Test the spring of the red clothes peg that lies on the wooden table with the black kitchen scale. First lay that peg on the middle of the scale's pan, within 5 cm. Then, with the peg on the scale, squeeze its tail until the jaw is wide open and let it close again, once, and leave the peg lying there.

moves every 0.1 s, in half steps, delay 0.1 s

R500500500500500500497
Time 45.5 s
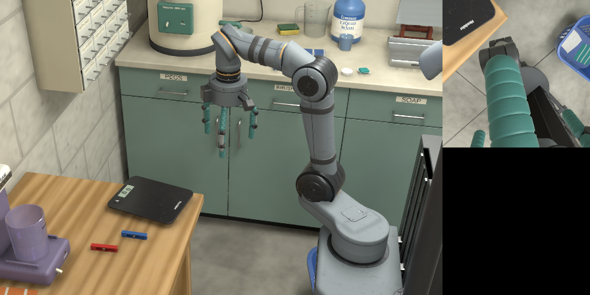C534 R509722588500600500518500598128e560659561

R487504493500504500500
R464508480498512501494
R438514468498518501500
R422520460500524503496
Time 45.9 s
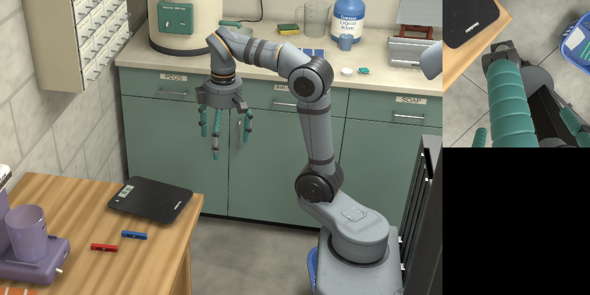C534 R501724584499600499526501597121e554660561

R414524457500528503500
R410524455501528504497
R410528455499528506500
R411530454499528506497
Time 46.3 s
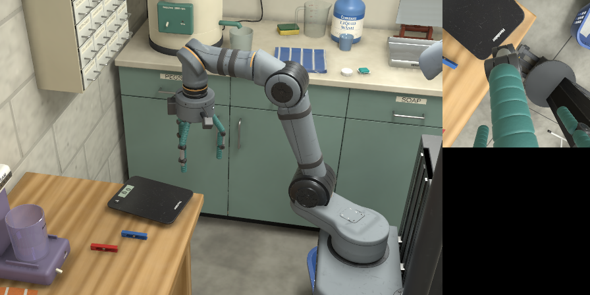C534 R482729575498600499545502589115e540662558

R412530455499528506500
R411534456499528506496
R411538456498528504500
R414540457499528506496
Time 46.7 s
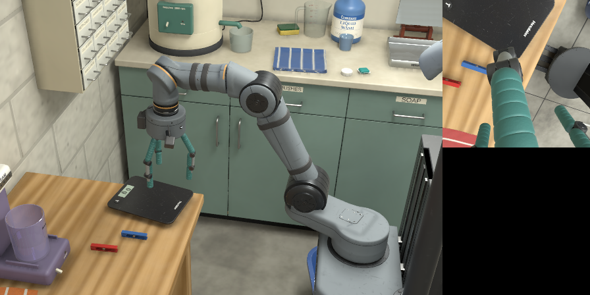C534 R463737565496600499563503577108e523668553

R415544458499528506500
R416546460499528506497
R419550460499528506500
R420556462499528506497
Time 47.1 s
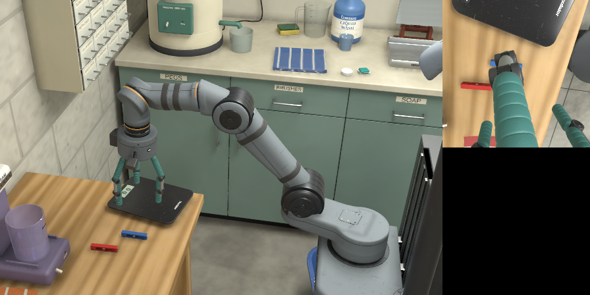C534 R445747556494600500578505562102e508677548

R424560464499526506500
R427566467499528506496
R436564472499526506500
R447556476499520506500
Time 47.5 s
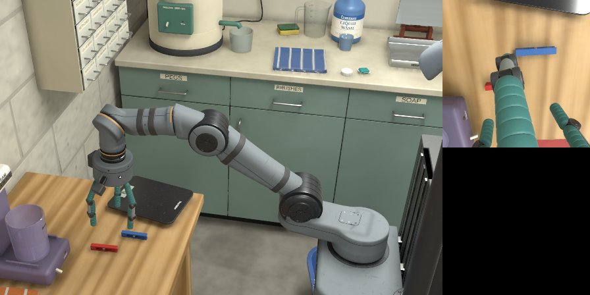C534 R430761548492600500589507545095e495690542

R466538486501512504500
R486516496
hold
hold
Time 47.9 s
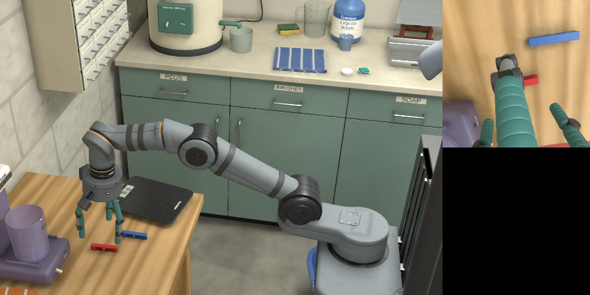C534 R426766546490599501591509540095e492694541

R500502500500500500460
R508510494500500500460
R517520489498502501460
R518532491498502501460
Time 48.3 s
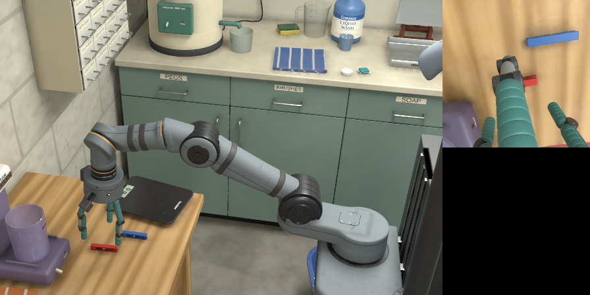C534 R428768545490599501592509539082e494691541

R512540496500500500460
R502542496500500500468
R499536498500500500460e501512507
R498524501500500500460
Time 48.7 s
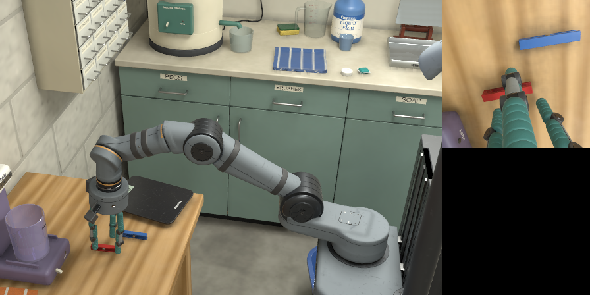C534 R429777544490599501592509539047e494692541

R500514503500500500460
R499508498498500501462
hold
hold
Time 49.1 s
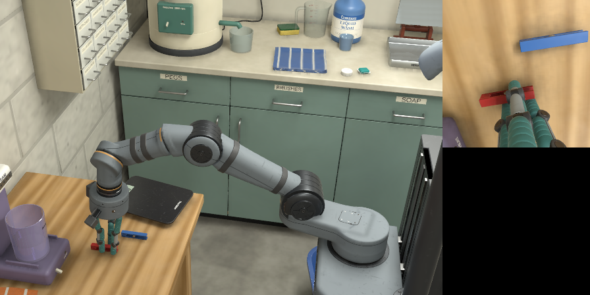C534 R429779544489599501592510539020e494693542

hold
R500480503
R505458509
R517442527
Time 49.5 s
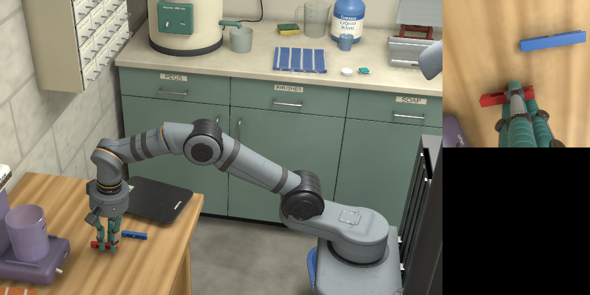C534 R429776544489599501592510539019e494692542

R529440549
R542452569
R550470581
R554486585
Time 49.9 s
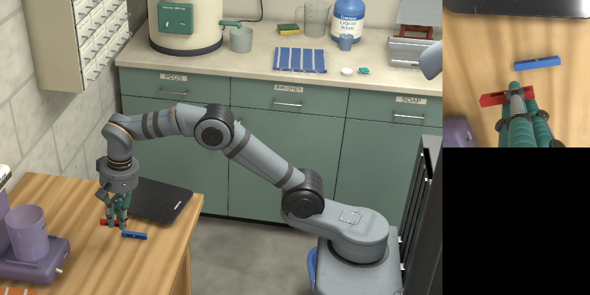C534 R436765556489599501592510539019e501685547

R554494585
R553498588502500499500
R553500588
R554504585
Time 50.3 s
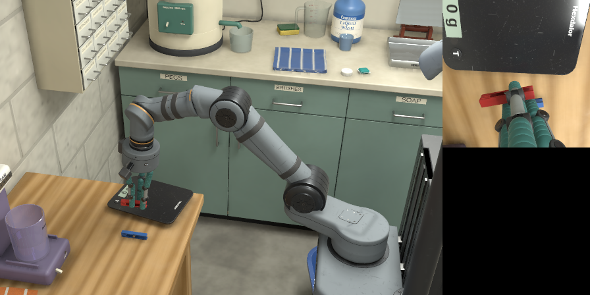C534 R449764578489599501591510539019e513678561

R552508584
R545510574
R535508559
R519506533
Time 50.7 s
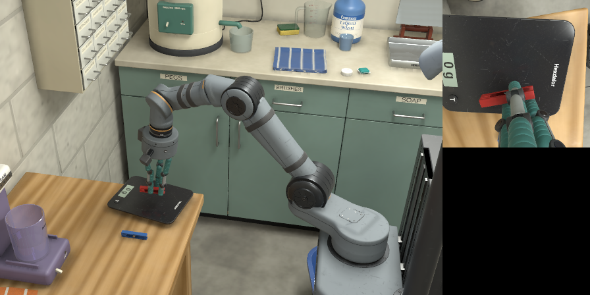C534 R459766594489599501592510539019e519677570

hold
hold
hold
R499510498
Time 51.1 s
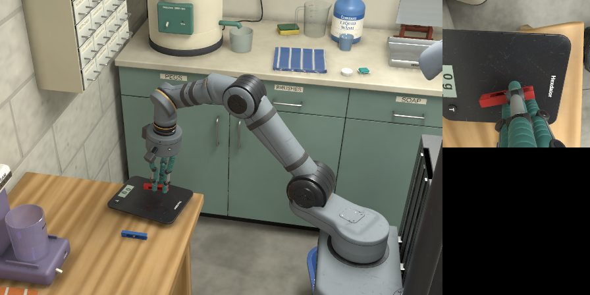C534 R460766595489599501592509539019e519677571

R499524496
R498532494
R496532495
R499526498
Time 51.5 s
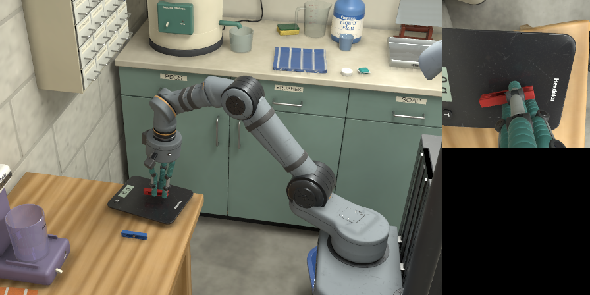C534 R459771594490599501592509539019e518678571

R500518500
R500510500
R500506500500500500514
R500502500
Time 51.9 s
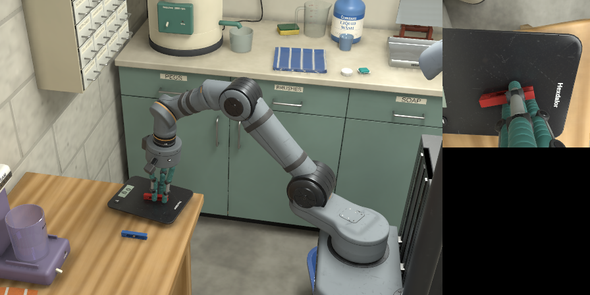C534 R459775594489599501591509539019e517679571

hold
hold
hold
hold
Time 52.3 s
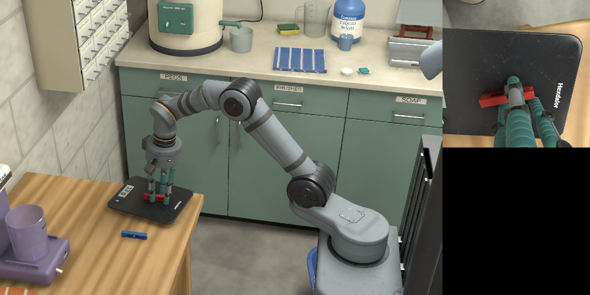C534 R459775594489599501591509539033e517679572

R500488500
R500476500
R503472500
R507474502500500500467
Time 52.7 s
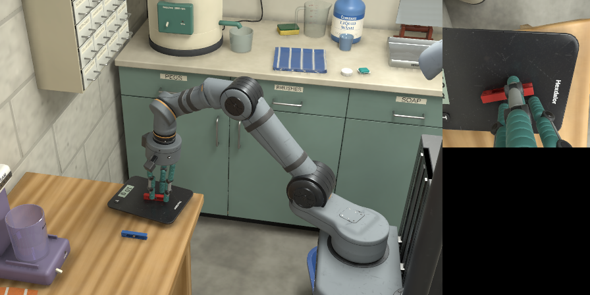C534 R459771594489599501592509539033e518678571

R515482503
R523492507
R525504506
R522512505
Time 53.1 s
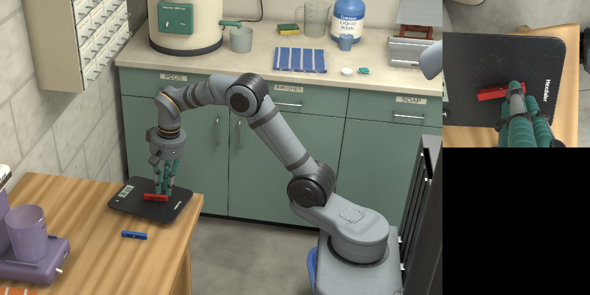C534 R464769595489599501591509539011e522675571

R513518503
R506522501
R500526500
R500528500e498512510
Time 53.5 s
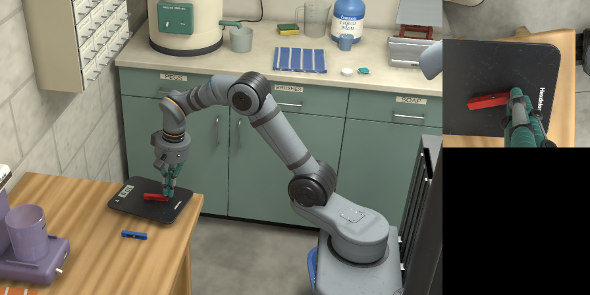C534 R465773596489599501592509539002e521676572

R500524500
R501526502
R500522500
hold
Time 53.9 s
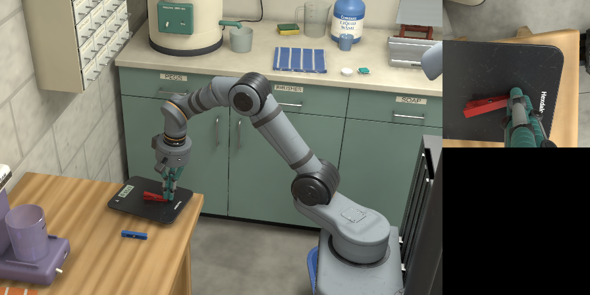C534 R465775596487599502591511539002e522676573

hold
R500512500
R500504500
R500496500
